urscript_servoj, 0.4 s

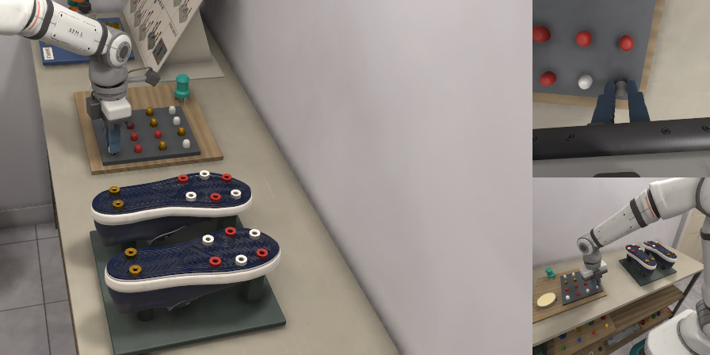R joints -43 19 105 0 55 31, 426 334 827, 1 0 -100, 20 -98 0, 14. Torso joints 294. Base. Camera 281 -868 1663, 30 74 -60, 95 -31 10
servoj([-0.7421, 0.3360, 1.8384, -0.0044, 0.9603, 0.5453])
rq_move(222)
set_torso([0.294])
set_base([0.000, 0.000, 0.0000])

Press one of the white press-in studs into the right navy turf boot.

servoj([-0.6396, 0.2330, 1.8306, -0.0030, 1.0708, 0.4418])
rq_move(255)
